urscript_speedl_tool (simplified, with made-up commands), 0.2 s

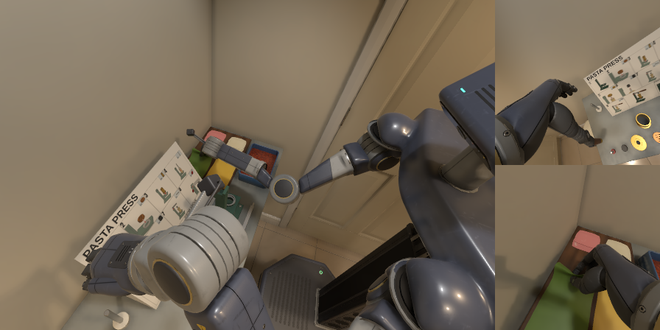R -115 779 744, -42 90 13, 32 1 95, 0, tips 16 38 124, 16 55 125, 7 44 66, -10 41 59, -21 40 54. L -123 417 120, 0 100 0, 97 0 -26, 96, tips 15 12 123, 21 -106 124, 4 -106 125, -13 -107 122, -28 -104 102. Base. Camera 1603, 9 74 66, 99 -12 0

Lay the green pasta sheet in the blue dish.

right: speedl(in_tool([0.057, -0.024, -0.111, 0.00, 0.00, 0.00]), a=5)
right: rq_move(255)
right: set_thumb([0.002, 0.006, -0.003])
right: set_index([0.003, -0.011, -0.002])
right: set_middle([0.000, 0.000, 0.000])
right: set_ring([0.001, 0.000, 0.006])
right: set_little([0.000, 0.000, 0.000])
left: speedl(in_tool([0.000, 0.000, 0.000, 0.00, 0.00, 0.00]), a=5)
left: rq_move(0)
left: set_thumb([0.000, 0.000, 0.000])
left: set_index([0.000, 0.000, 0.000])
left: set_middle([0.000, 0.000, 0.000])
left: set_ring([0.000, 0.000, 0.000])
left: set_little([0.000, 0.000, 0.000])
set_base([0.000, 0.000, 0.00])
